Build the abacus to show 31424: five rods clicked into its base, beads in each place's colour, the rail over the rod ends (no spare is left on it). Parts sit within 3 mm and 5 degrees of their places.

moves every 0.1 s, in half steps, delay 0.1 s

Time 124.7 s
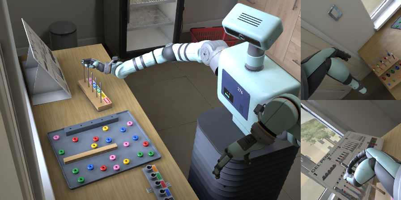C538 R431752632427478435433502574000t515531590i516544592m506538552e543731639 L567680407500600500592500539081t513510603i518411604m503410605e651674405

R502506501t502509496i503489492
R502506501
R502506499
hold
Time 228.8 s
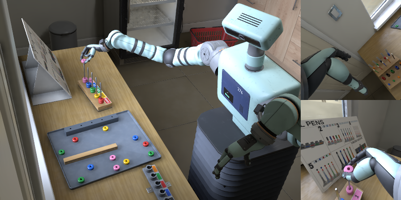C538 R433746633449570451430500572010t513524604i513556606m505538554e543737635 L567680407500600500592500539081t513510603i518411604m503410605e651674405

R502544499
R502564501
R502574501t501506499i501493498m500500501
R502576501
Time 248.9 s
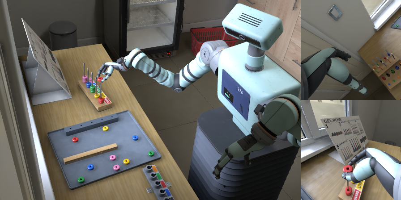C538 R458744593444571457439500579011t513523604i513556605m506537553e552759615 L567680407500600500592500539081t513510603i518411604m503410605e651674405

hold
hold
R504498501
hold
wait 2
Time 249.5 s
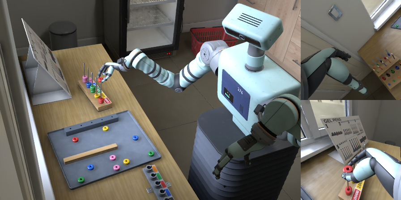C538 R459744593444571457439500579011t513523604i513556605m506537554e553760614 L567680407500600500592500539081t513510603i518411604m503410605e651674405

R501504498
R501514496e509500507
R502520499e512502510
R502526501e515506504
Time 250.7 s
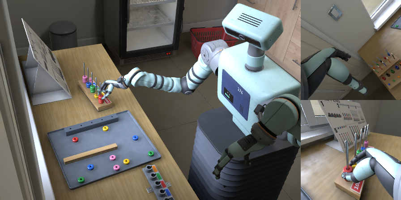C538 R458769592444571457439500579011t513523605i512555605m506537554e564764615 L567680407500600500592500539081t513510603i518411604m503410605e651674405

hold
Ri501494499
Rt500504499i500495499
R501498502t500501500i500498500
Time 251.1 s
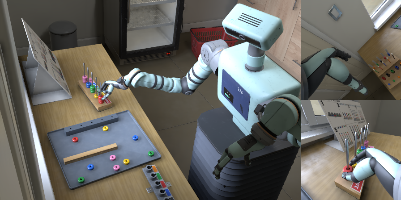C538 R458770592444571457439500579011t513523605i513556605m506537554e564764615 L567680407500600500592500539081t513510603i518411604m503410605e651674405

Rt500499500i500501500
R501500502t500499500i500501500
R503500503t500498500i500502500e502496509
R519494514t500497500i500502500
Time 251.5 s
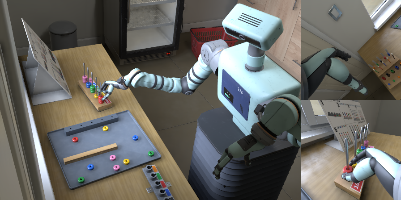C538 R458770592444571457439500579013t513521605i512558606m506537554e564764615 L567680407500600500592500539081t513510603i518411604m503410605e651674405

R536488521500498500500t500495500i500504500m500500501
R556474501501496498500m500499504
R568462474503494497500m500499506
R562464443505492497500m500499506e518512482
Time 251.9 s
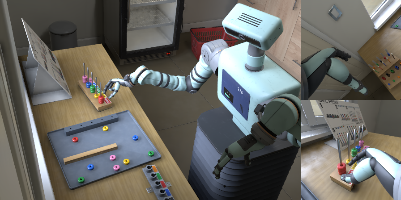C538 R466768594445571456438500578019t513518605i512561606m506537555e570763619 L567680407500600500592500539081t513510603i518411604m503410605e651674405

R548476420505490495500m500500504e501516467
R535488408504490495500m500500503e490518449
R525494403504490495500e484518439
R520500400504490495500e481516436
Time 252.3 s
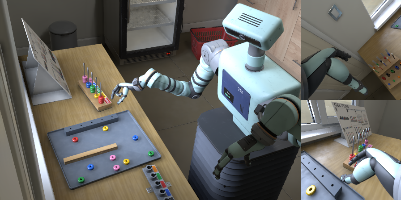C538 R477763575451575456432499574020t513516605i512562606m506536562e572767612 L567680407500600500592500539081t513510603i518411604m503410605e651674406

R518502401504490495500e481514436
R518506401503492497500e483512437
R515510402503492497500e481508443
R511514403504490495500e468498458
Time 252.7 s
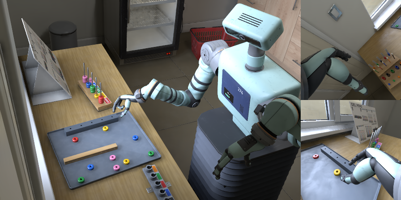C538 R481764556455577455428499570020t513516605i512562606m506536562e568770598 L567680407500600500592500539081t513510603i518411604m503410605e651674406

R511514403504490495500e456492471
R508518405504490495500e457490469
R506522406504490495500e456488465
R505524408501492496500e457486463
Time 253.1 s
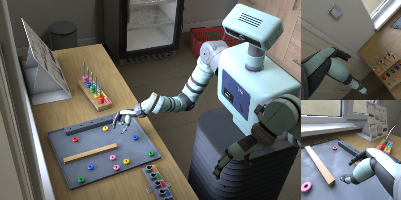C538 R483769531462581455423499564020t513516605i512562606m506536562e561769589 L567680407500600500592500539081t513510603i518411604m503410605e651674405

R504522414501492496500e456484465
R502516434501492496500e460484474
R501510459e474488482
R501504484501498498500
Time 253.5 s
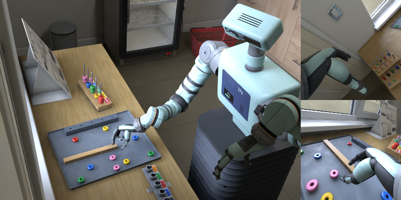C538 R484774514466583455420499560020t513516605i512562606m506536562e552766582 L567681407500600500592500539081t513510603i518411604m503410605e651674405

hold
hold
R501498502
R500500500
R492508491
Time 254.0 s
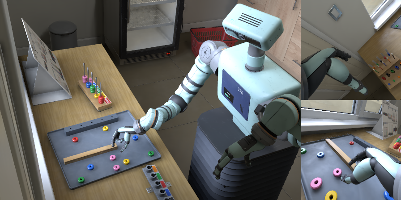C538 R484774513467583455420500560020t513516605i512562606m506536562e550765580 L567680407500600500592500539081t513510603i518411604m503410605e651674405

R485516481
R483522479
R484526483
R491524489
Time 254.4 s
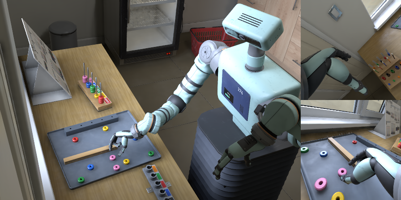C538 R481778509467583455420500560020t513516605i512562606m506536562e548764578 L567680407500600500592500539081t513510603i518411604m503410605e651674405

R495518495
R500510500
hold
hold
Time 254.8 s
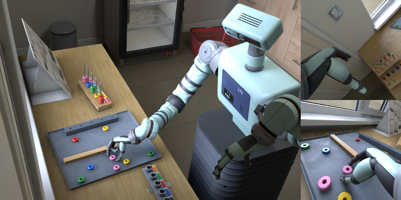C538 R479783507467583455420500560020t513516605i512562606m506536562e547764577 L567680407500600500592500539081t513510603i518411604m503410605e651674405

R499498502
Rt499504500i500496500
Rt499506500i500494500
Ri500494500
Rt499506500i500493500
Rt499506500i500494500
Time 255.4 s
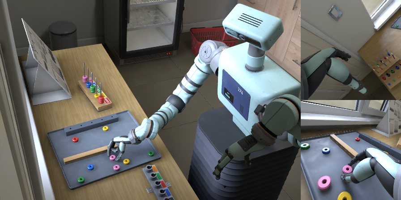C538 R479783507467583455420500560015t513519605i513558606m506536562e547764577 L567680407500600500592500539081t513510603i518411604m503410605e651674405

Rt499504499i500498499
Rt500506498i501493498
Rt500511496i502488496m500500498
R501494502t501516495i503485495m500500497
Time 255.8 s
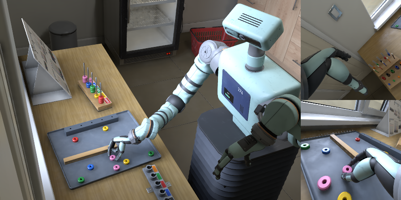C538 R479783507467583455420500560012t513521605i512556606m506536562e547764577 L567680407500600500592500539081t513510603i518411604m503410605e651674406

R501474504t500511497i501490497e492496500
R495454509t500507499i501494499m500500497
R481440530m500500497
R468434553500502500500
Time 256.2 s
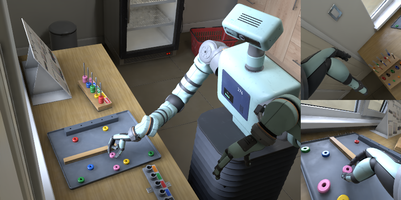C538 R479778508467583455420500560011t513522604i513554605m506536559e546763577 L567680407500600500592500539081t513510603i518411604m503410605e651674405

R459438570500504500500i501492498m500500497e478490527
R455444579500504500500e475486537
R456450583499504502500i500493498e478486542
R458456588499504502500m500501499e481488545
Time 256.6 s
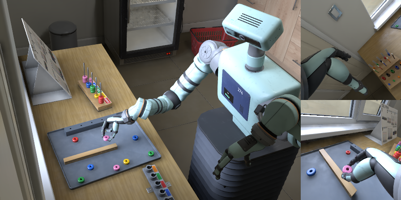C538 R470765522466583456421500561011t513522605i513555606m506536556e542761583 L567680407500600500592500539081t513510603i518411604m503410605e651674405

R462462591500504500500e484488548
R463466593500504500500e487484552
R464468596500504500500e489482555
R466472596500504500500e490482556
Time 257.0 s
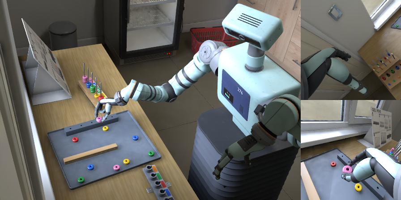C538 R461757541465583456422500563012t513521605i512555606m506537555e539758594 L567680407500600500592500539081t513510603i518411604m503410605e651675405

R466474596500504500500e492480556
R466474598500504500500e494476557
R466474598502504501500e495474555
R466474596501506502500e496474551
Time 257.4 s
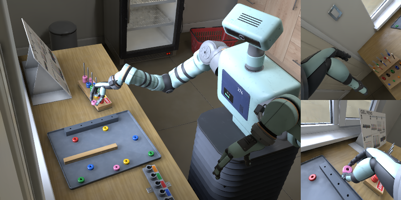C538 R454751562464583457424501565012t513521605i512555606m506537555e538754606 L567680407500600500592500539081t513510603i518411604m503410605e651675405

R466472596
R466472596500504500500
R466474596500504500500
R466476596500504500500
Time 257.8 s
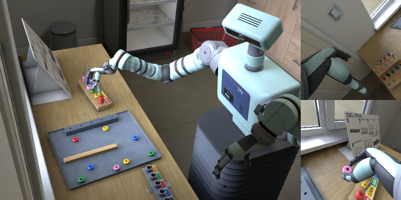C538 R446746583462583458426500567012t513521605i512555606m506537555e537748617 L567680407500600500592500539081t513510603i518411604m503410605e651675405

R468478599500504500500t501508498i501493498
R472482600502504501500t501509498i501491498
R473488601501504502500t501511497i502490497m500500499
R477496602499506502500t501512497i502488497
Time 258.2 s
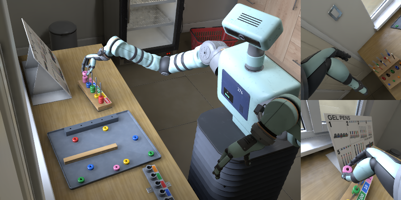C538 R438742605462583459428500569012t513522605i513555605m506537555e536741625 L567680407500600500592500539081t513510603i518411604m503410605e651675405

R482504601t501513497i502487496m500500498
R486508594502504501500t501514496i502486495
R490508572502504501500
R495508548
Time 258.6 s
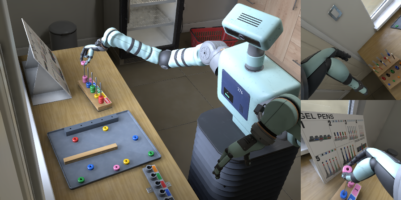C538 R434743627461583460429500571011t513522605i513554605m506537553e537736631 L567680407500600500592500539081t513510603i518411604m503410605e651675405

R499502525t501512497i502489497
Rt500508498i501493498
R502498499t500506499i501494499m500500501
hold
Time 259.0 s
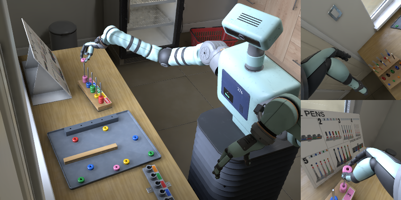C538 R433744633460583461430500572011t514522605i513554605m506537553e537734632 L567680407500600500592500539081t513510603i518411604m503410605e651674405

Rm500500502
hold
R502498501502500499500
R502502499509500498500
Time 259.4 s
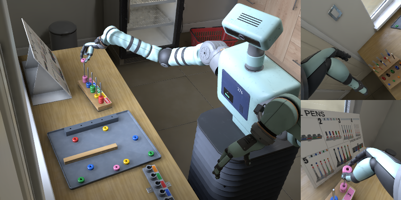C538 R433744633460583461430500572012t513521605i513555606m506537554e537734632 L567680407500600500592500539081t513510603i518411604m503410605e651674405

R503508497511500499500
R502516499
R502528499
R502542501
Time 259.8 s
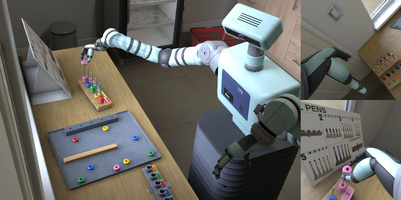C538 R433748633461585466430497572012t513521605i513555606m506537554e537735632 L567680407500600500592500539081t513510603i518411604m503410605e651674405

R502558501
R502570501
R502566501
R502544499
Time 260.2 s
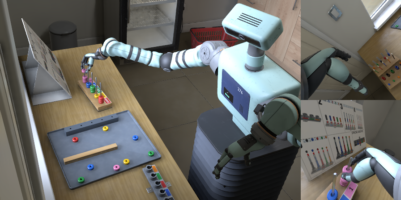C538 R433762633461585465430497572012t513521605i513555606m506537555e539739630 L567680407500600500592500539081t513510603i518411604m503410605e651675405

R504522499
R504506501
hold
hold
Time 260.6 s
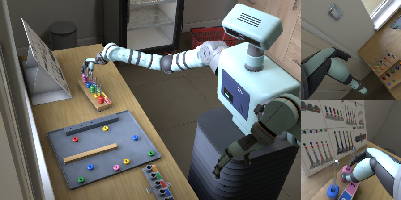C538 R433767633461585466430497572012t513521605i513555606m506537555e540742629 L567680407500600500592500539081t513510603i518411604m503410605e651675405

hold
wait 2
R500494500
hold
hold
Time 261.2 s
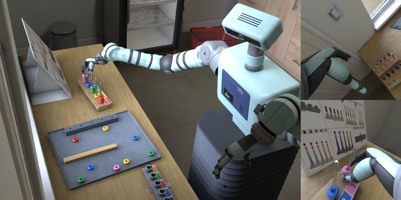C538 R433766633461585466430497572012t513521605i513555606m506537555e540742629 L567680407500600500592500539081t513510603i518411604m503410605e651674405

hold
Rt500503499i500496499
R502500501t500501500i500499500
Rt500499500i500501500
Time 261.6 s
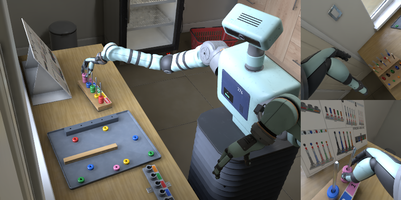C538 R433766633461585466430497572012t513521605i513555606m506537555e540742629 L567680407500600500592500539081t513510603i518411604m503410605e651674405

R506498502t500498500i500502500
R521492514t500498500i500502500
R539480524500498500500t500497500i500503500
R552452507498492499500t500496500i500506500m500499503e540492541
